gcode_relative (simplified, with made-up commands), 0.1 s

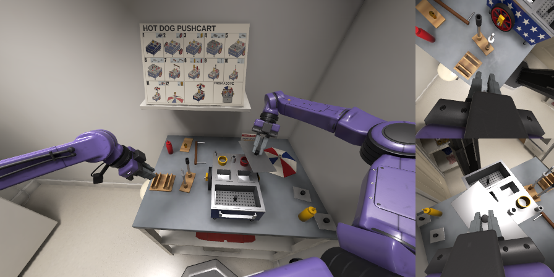R 465 -298 227, -52 42 -74, 56 82 7, 17. L 463 134 202, 10 -39 -92, -97 -25 0, 17. Base. Head -12 43. Camera 132 -18 655, 71 -15 -68, -21 -98 0

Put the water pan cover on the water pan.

T1 G91 G1 X-13.7 Y7.6 Z-0.2 A-0.5 B-0.7 C6.7 S0.0
